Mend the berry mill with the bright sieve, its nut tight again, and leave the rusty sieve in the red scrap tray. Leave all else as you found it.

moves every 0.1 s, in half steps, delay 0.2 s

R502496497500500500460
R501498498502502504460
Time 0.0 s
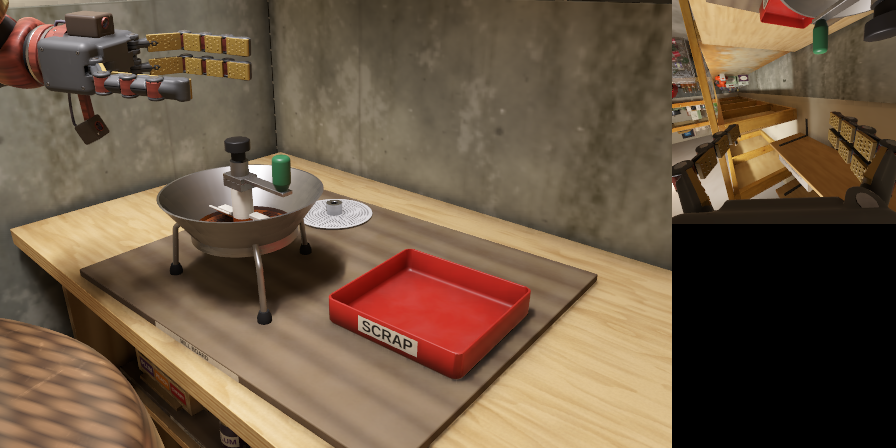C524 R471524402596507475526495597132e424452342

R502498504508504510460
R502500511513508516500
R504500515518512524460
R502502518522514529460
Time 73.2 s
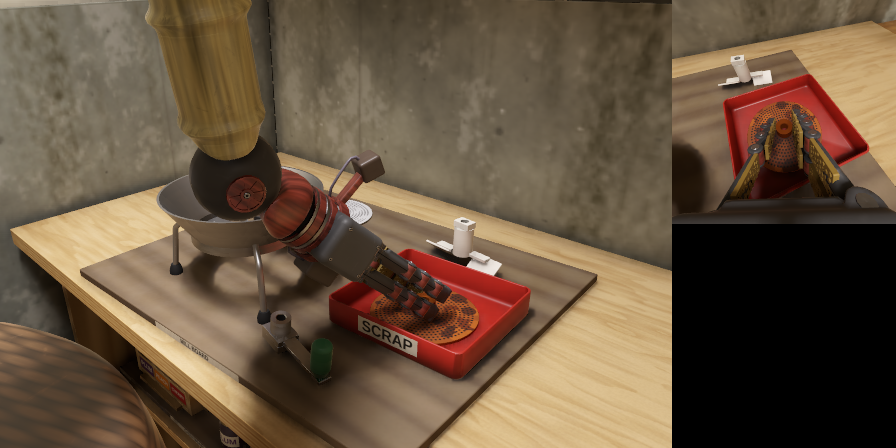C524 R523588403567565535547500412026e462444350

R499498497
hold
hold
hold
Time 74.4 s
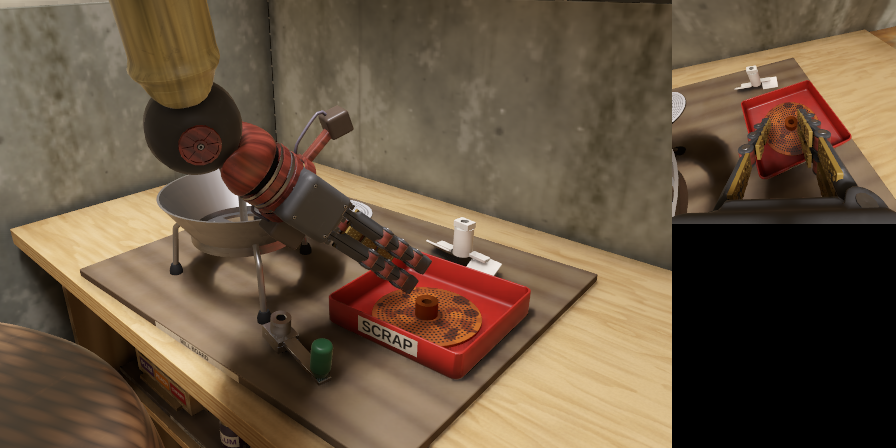C524 R514575403567565536547500412044e455434344

R473444595500504500500
R472450597501504498500
R472458599501504498500
R470466600
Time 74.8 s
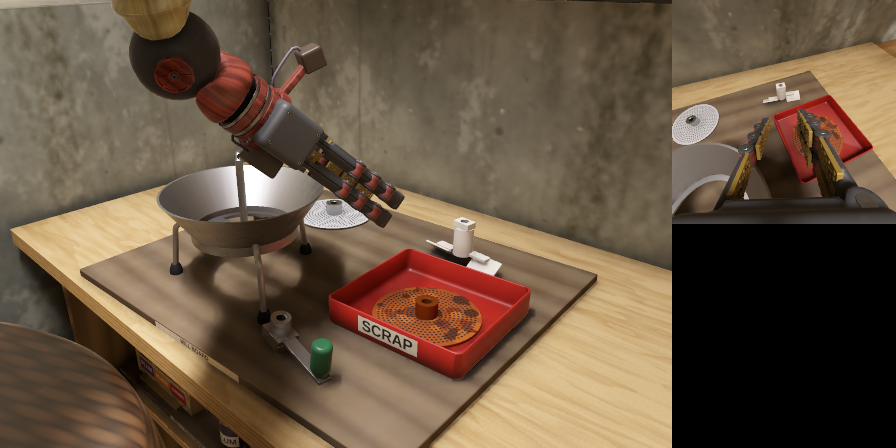C524 R508563421568565535546500411044e449427347

R468476602502504501500
R466486602502504501500
R466496602502504501500
R464506601501504498500
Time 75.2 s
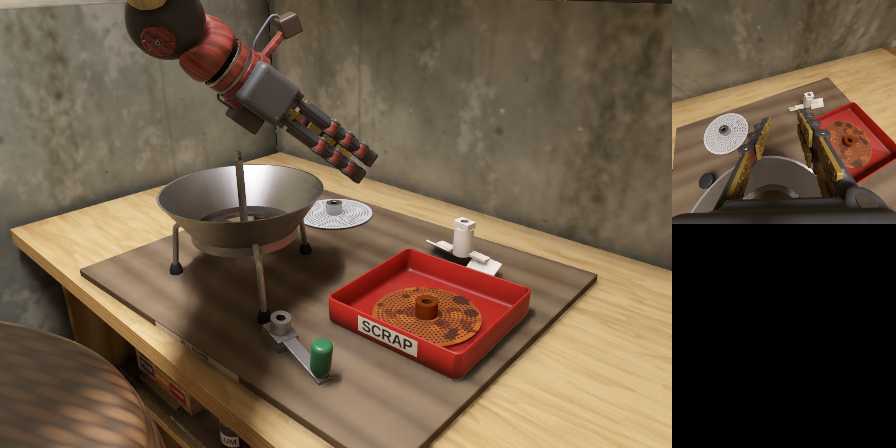C524 R501557441569565532543500410044e445427357

R462520597503506499500
R461530594503506499500
R463542588502506501500
R467552582500506500500
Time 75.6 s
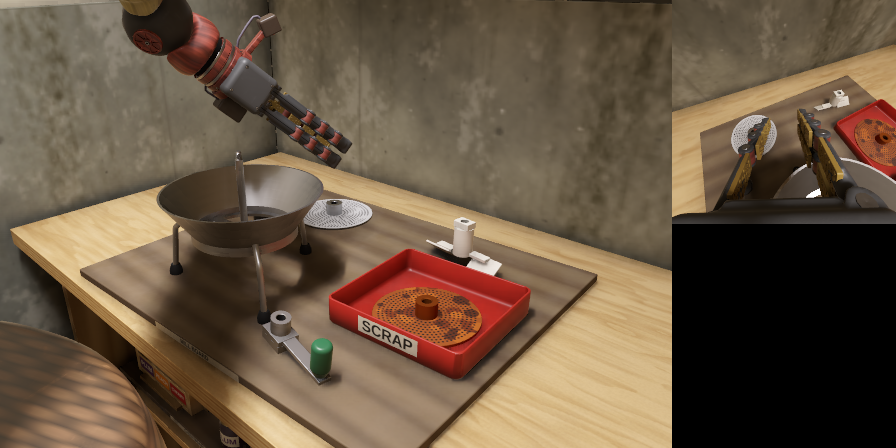C524 R493560462570565529539500408044e441435371

R476560568503508499500
R485560555503508499500
R496548536503506499500
R507532519502504501500
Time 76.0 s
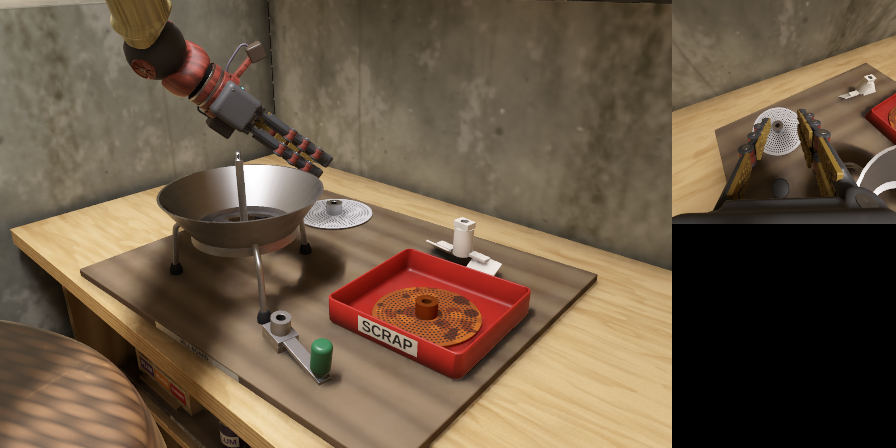C524 R487572478572565525533500406044e437450385

R508514506
hold
hold
hold
